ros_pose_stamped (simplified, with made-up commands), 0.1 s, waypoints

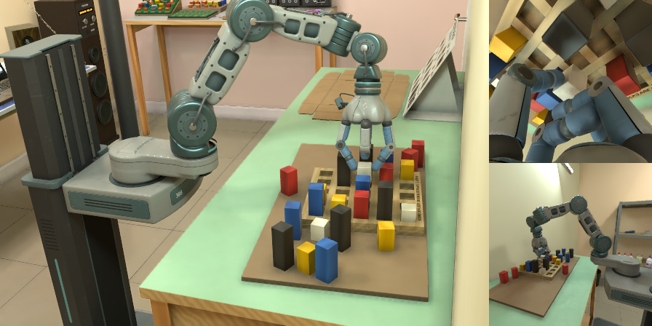R 617 83 964, 3 -27 -96, 99 11 0, 28, tips 0 -24 158, -16 0 128, 0 23 158, 22 0 96. Base. Camera 803 -1115 1536, -34 84 -42, 94 35 -7
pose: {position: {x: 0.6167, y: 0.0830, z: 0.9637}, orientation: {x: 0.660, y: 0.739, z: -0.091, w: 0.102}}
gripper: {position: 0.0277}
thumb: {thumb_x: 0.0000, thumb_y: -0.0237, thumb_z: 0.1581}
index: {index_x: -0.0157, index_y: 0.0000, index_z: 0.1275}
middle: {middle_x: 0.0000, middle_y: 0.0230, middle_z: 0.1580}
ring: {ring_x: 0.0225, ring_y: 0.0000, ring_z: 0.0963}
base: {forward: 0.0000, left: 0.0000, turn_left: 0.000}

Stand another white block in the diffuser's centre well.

pose: {position: {x: 0.6162, y: 0.0826, z: 0.9333}, orientation: {x: 0.660, y: 0.740, z: -0.085, w: 0.098}}
gripper: {position: 0.0127}
thumb: {thumb_x: 0.0000, thumb_y: -0.0194, thumb_z: 0.1565}
index: {index_x: -0.0200, index_y: 0.0000, index_z: 0.1239}
middle: {middle_x: 0.0000, middle_y: 0.0152, middle_z: 0.1551}
ring: {ring_x: 0.0234, ring_y: 0.0000, ring_z: 0.0986}
base: {forward: 0.0003, left: 0.0000, turn_left: 0.000}
